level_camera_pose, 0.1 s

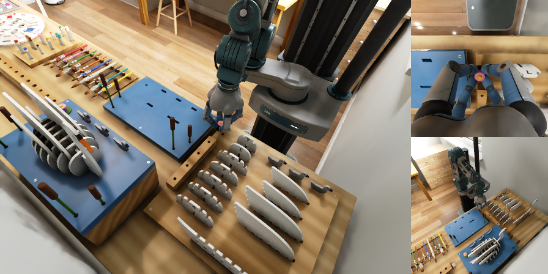R 91 576 497, 0 100 0, 15 0 -99, 18, tips 0 -18 157, 18 0 157, 0 19 157, -18 0 157. Base. Camera 1491, 5 80 60, 100 -7 0
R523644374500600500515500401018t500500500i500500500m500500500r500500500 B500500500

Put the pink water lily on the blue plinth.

R514641381500600500515500401003t500510495i485500492m500486493r515500493
